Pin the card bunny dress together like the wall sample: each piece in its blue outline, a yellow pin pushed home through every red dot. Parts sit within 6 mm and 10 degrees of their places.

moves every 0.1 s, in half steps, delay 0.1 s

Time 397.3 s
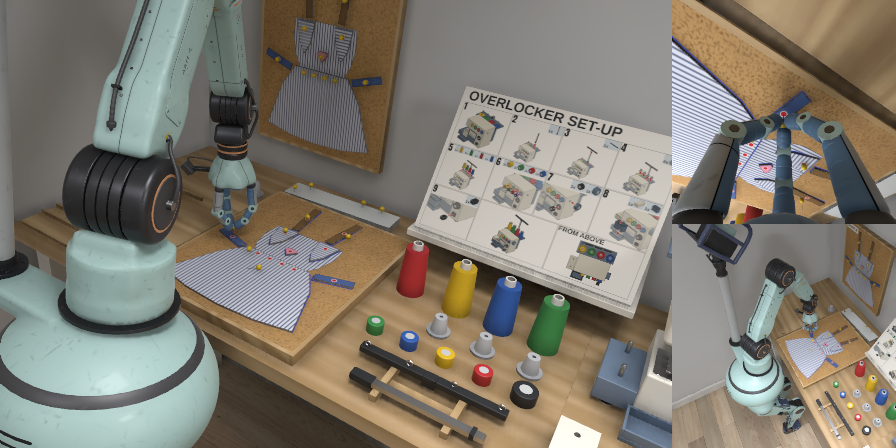C530 R456659522502600496552502585004t500489646i508504646m491505646e450521481

Rm513492492
Rt499511494i489493493m514491491
Rt499512493i488493492
R500502500t499513493i487492491m515490490
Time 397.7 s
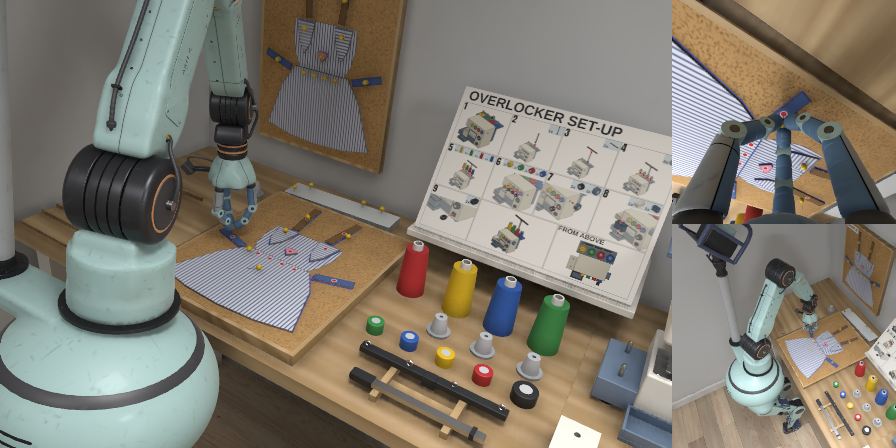C530 R456659522502600496552502585003t500490646i508504646m491505646e450521481

Rt499513493i486492491m516489489
Rt500508496i487493491m513493491
Rt500508496i486493491m514493491
R500504500t500509495i485492490m515492490
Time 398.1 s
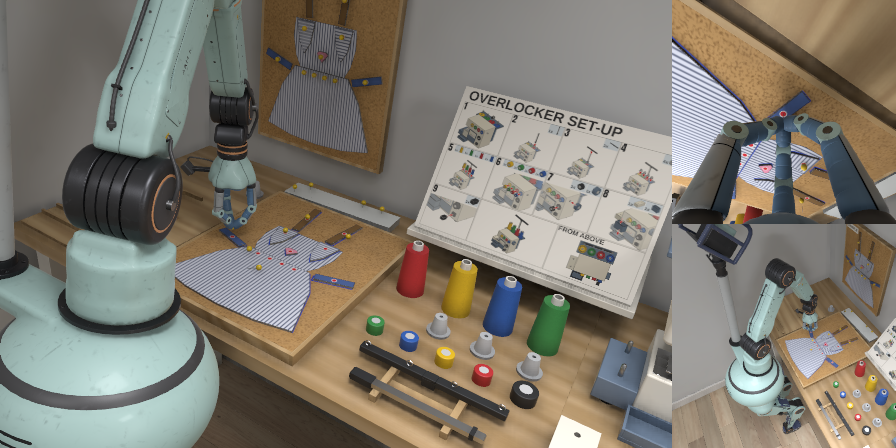C530 R456659522502600496552502585000t500493644i506502644m494503645e450521481

R500506500t500510494i485492489m516491489
R500508500t500511493i484491488m516491488
R500510500502498501500i484490488m517490487
R500512500t500510494i483489486m518488485
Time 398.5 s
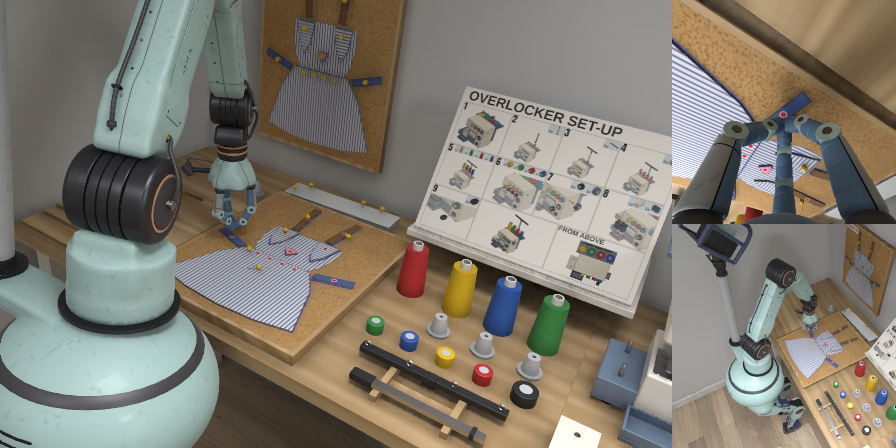C530 R456660522502600497552502585000t500494643i505503644m495504645e450522482

R500512500t500511494i481489485m519487484
R500512500t500512493i480488484m520486483
R501512498t500513493i479487483m521486483
R501510498502500501500t500514492i478487482m522485482
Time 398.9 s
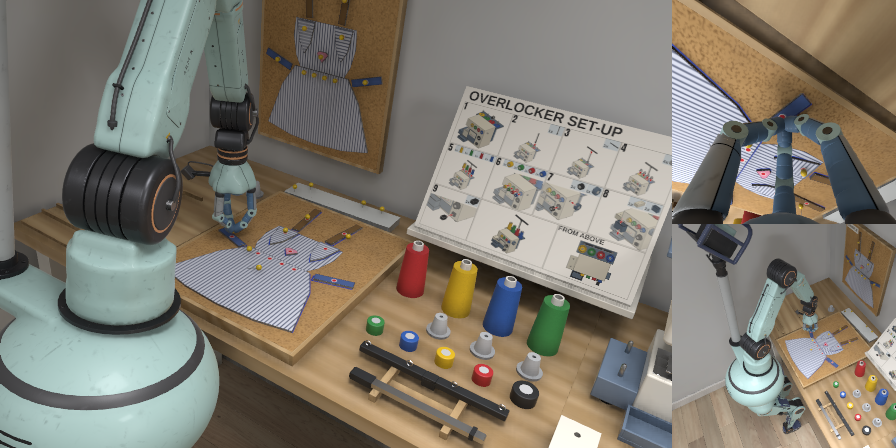C530 R456662523501600497551502586000t500494643i505504645m494504645e450523483

R500510497
R500510497
R500510497t500513492i479488483m521486482
Rt500509495i484491488m517489487
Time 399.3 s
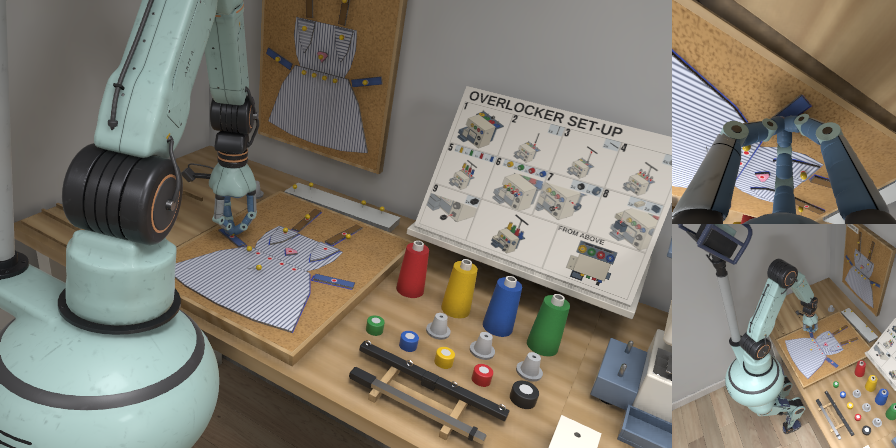C530 R456663523501600498551501586000t500494644i506504645m494504645e450523483

Rt500505498i489494492m512491491
Rt500501500i494497496m507494495
Rt500499501i496498498m504495497
R500508497
R500510497
R500512497
hold
R501512496
hold
Rt500501500i496497498m504497498
R500510497i497498498m503498498
R501504498i499499500m501499500
R502492501t500499500i501501500m499500500
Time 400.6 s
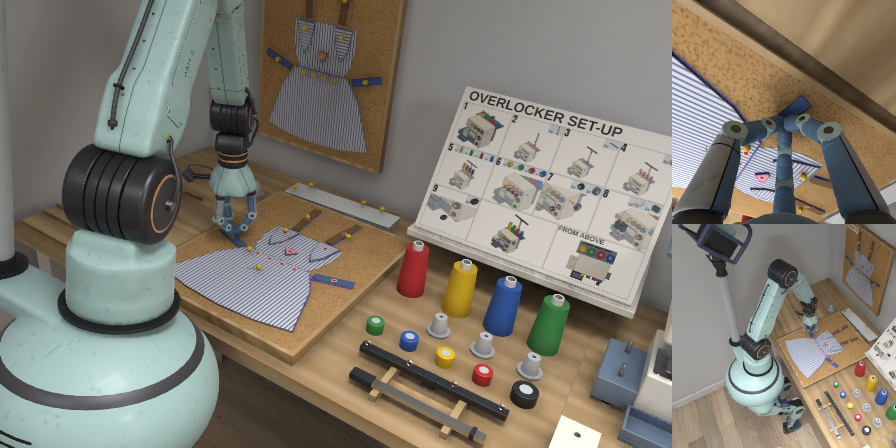C530 R456663523501600498551501586000t500492644i506504645m493505645e451523483

R505476509t500496500i503502500m497501500
R512462524t500493500i506504500m494503500
R524468554t500493501i507504501m493504501
R538482582502500501500t500494501i506503501m494503501
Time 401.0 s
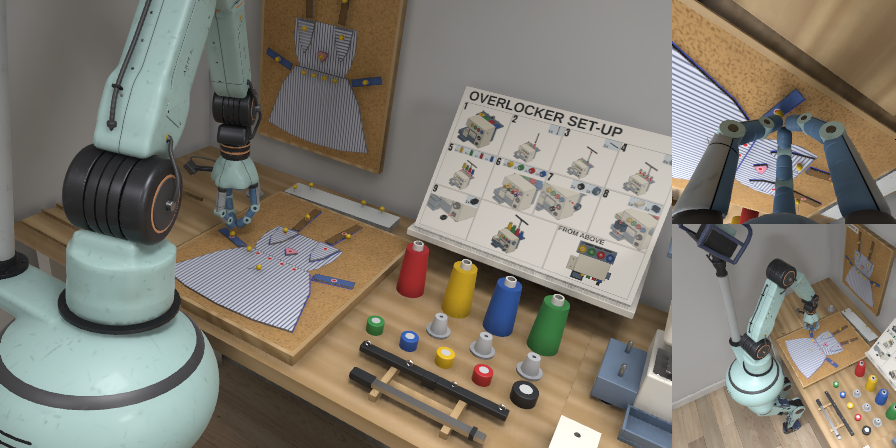C530 R458657526501600498551501586009t500487645i510506645m490507645e451522482

R547496597t500496501i504502501
R547502602
R546504601t500499501i502501501
R547506599
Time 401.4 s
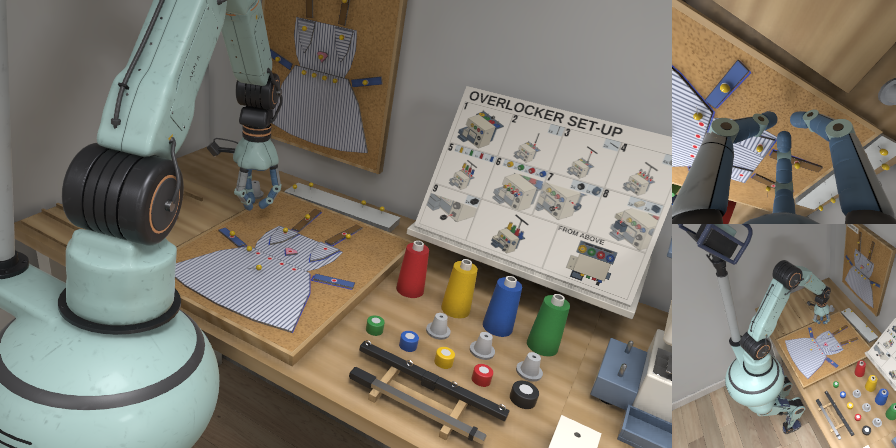C530 R468656547500600498551502586019t500482646i515509646m485509646e455531492

R547506599503500500500m499500500
R546506601
R546504601
R545504595503500500500
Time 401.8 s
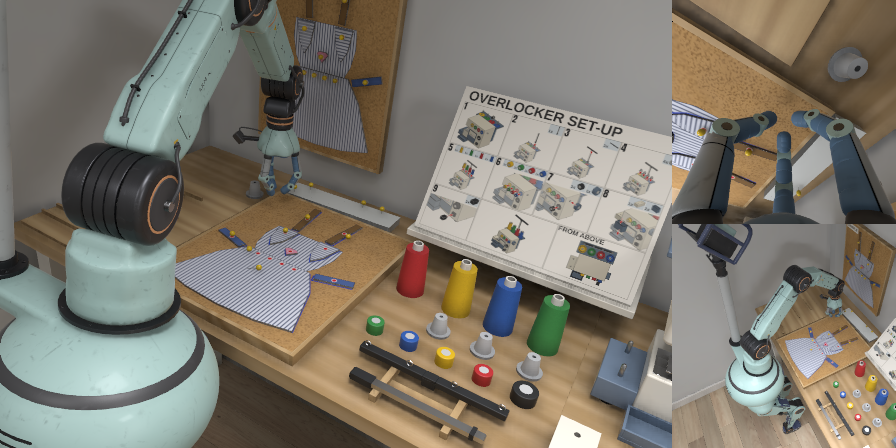C530 R478657569500600498551502586020t500482647i516510647m484509646e460546503

R536504578
R526502555
R512500530503500500500
hold
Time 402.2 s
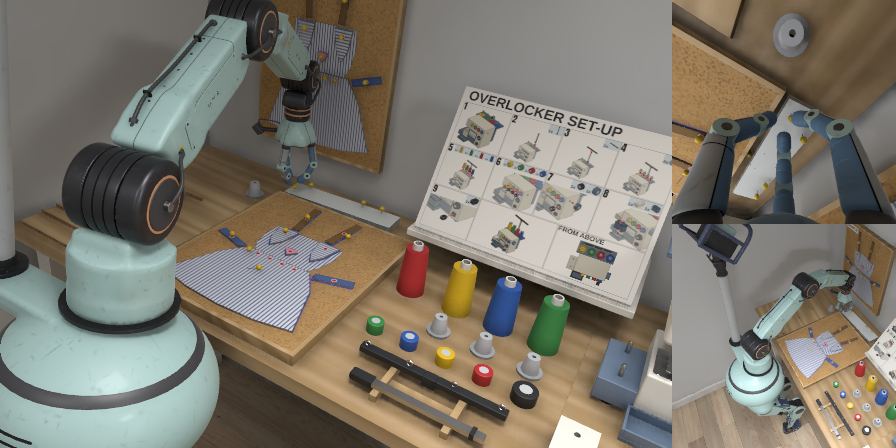C530 R485658584500600499551501586021t500482647i516510647m484509646e462559509

hold
hold
R500512500
R502524501500502500500
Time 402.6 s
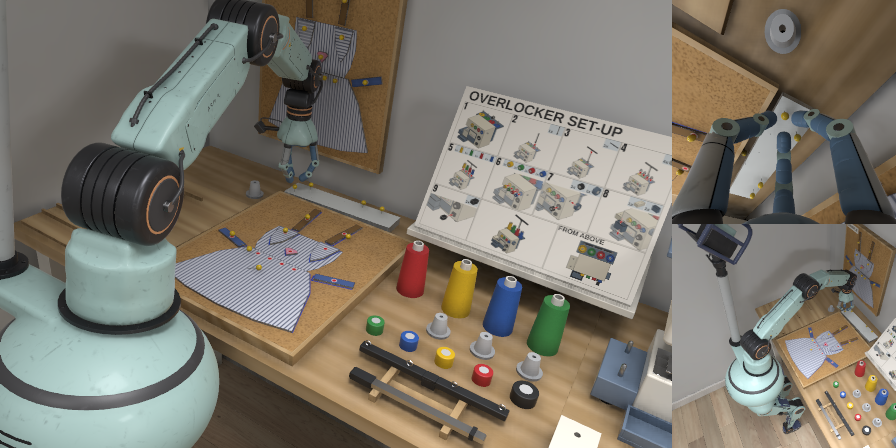C530 R485658584500600500551500586021t500482647i516510647m484509646e462559509

R503526500
R502522501
R500514500
hold
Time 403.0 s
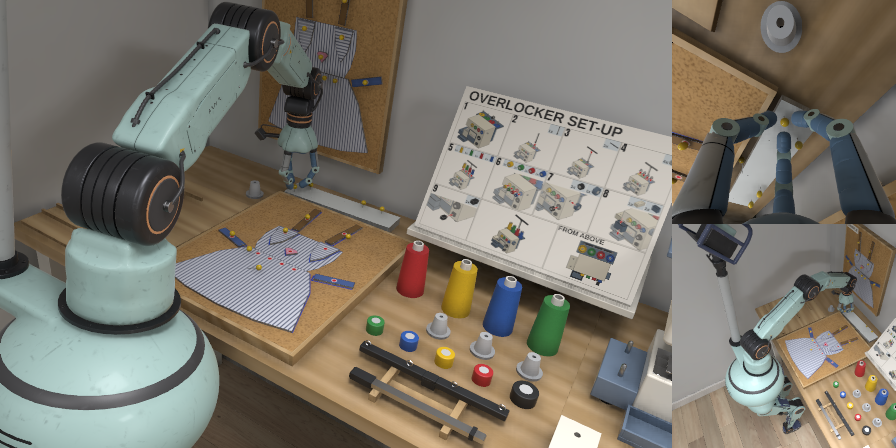C530 R485663584500600500552501585021t500482647i516510647m484509646e463562510

hold
hold
Rt500505500i496497500m504498500
hold
Rt500505500i495497500
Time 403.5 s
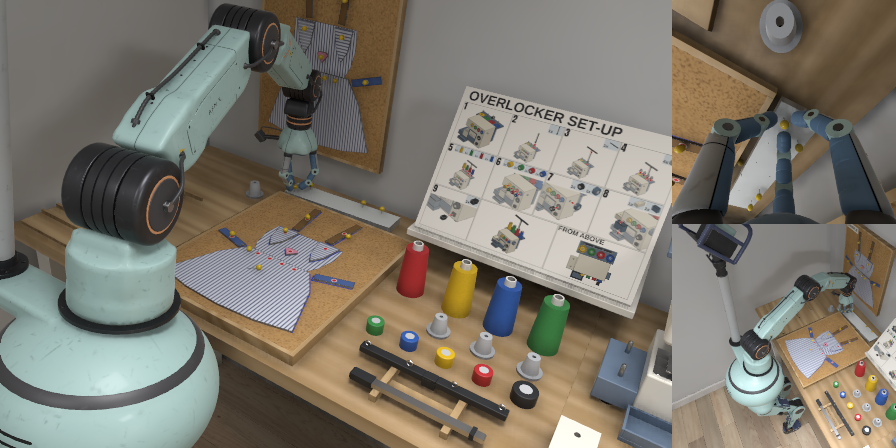C530 R485663584500600500552500585015t500485647i514508647m486508646e463561510

Rt500505500i495497500m504498500
Rt500505500i495497500m504498500
Rt500505500i495497500m504498500
Rt500501500i498499499m501500500
